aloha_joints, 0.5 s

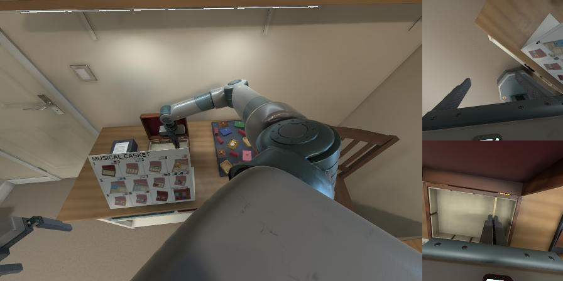R joints 62 47 -87 92 -110 73 -88, 594 -316 53, 0 0 -100, -70 -71 0, 4. L joints 114 -24 147 115 85 40 102, 529 288 190, 0 0 -100, 0 -100 0, 128. Torso joints 852. Base. Head -50 52. Camera 105 -59 770, 39 -47 -79, -77 -64 0
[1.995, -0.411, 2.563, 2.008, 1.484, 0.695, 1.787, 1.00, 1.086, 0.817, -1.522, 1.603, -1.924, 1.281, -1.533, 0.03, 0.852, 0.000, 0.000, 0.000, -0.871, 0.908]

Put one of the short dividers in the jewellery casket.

[1.996, -0.411, 2.563, 2.008, 1.485, 0.695, 1.787, 1.00, 1.069, 0.805, -1.528, 1.577, -1.934, 1.263, -1.538, 0.00, 0.852, 0.000, 0.000, 0.000, -0.871, 0.908]
